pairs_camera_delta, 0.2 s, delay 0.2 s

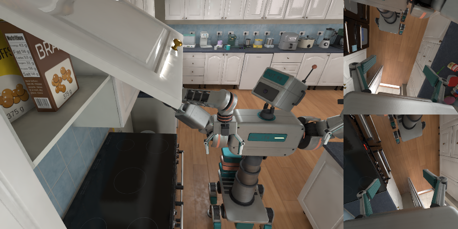R 242 177 909, 9 89 45, 98 -2 -17, 134. L 754 128 860, 1 84 54, 100 2 -5, 144. Camera 1954, -1 -84 -54

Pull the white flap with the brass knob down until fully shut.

R: position x=-14 y=-23 z=-19 rotation rx=-12.1 ry=+16.8 rz=-3.8 grip=-9 | L: position x=+0 y=+0 z=+0
